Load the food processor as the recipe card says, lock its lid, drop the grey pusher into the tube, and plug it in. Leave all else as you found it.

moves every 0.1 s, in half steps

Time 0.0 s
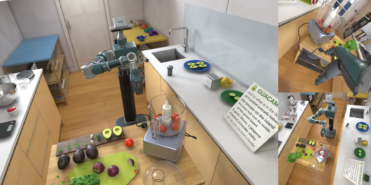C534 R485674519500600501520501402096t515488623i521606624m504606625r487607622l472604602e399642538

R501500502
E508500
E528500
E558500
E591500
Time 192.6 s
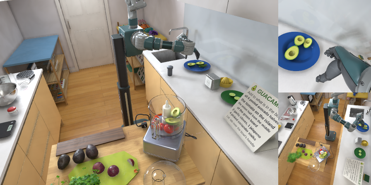C534 R611681652499600500599501489087t514496624i521598625m504598625r488599622l473595607e578623573

R537526621500472500500e504510602
R535526615499472498500e497512599
R532532605500476497500e491518594
R524536575500482497500
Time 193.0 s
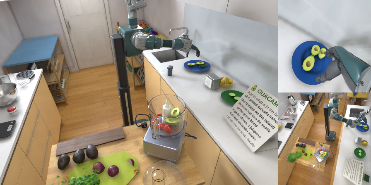C534 R619687677499600499600501508087t514496624i521598625m504598625r488599622l473595607e577626594

R513538538502490499500
R504530512
R500516500
R499504498500500497500
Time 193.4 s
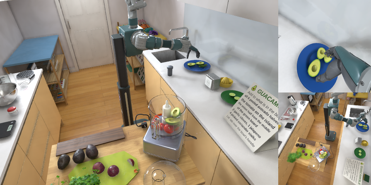C534 R621693682499600500599501513087t514496624i521598625m504598625r488599622l473595607e576629600

hold
R498500501
hold
hold
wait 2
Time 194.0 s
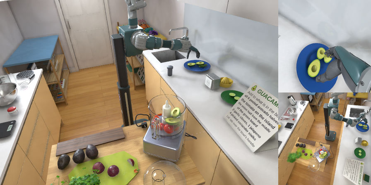C534 R622694682500600500599500513087t514496624i521598625m504598625r488599622l473595607e576629599

R493498498
hold
hold
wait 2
Rt501499500i501502500m500501500r500497500l499503499
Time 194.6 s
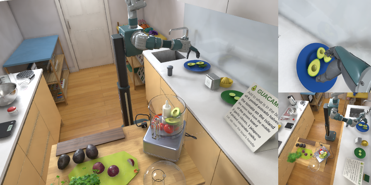C534 R621693681500600500599500513087t514496624i521598625m504598625r488599622l473595607e576629599

Rt501496500i502504500m501503500r500479497l500491503
Rt500494499i502506499m502506500r501448476l504463499
Rt500494499i502505499m502507500r502450456l507443475
Rr504470455l505458453
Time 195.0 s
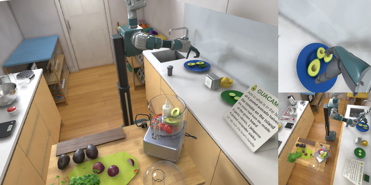C534 R621693681500600500599500513096t515490624i523605624m506604625r488547597l476554603e576629599

Rl503485458
Rr500499491l500502481
Rr500500497l500501496
Rr500501495l500500497
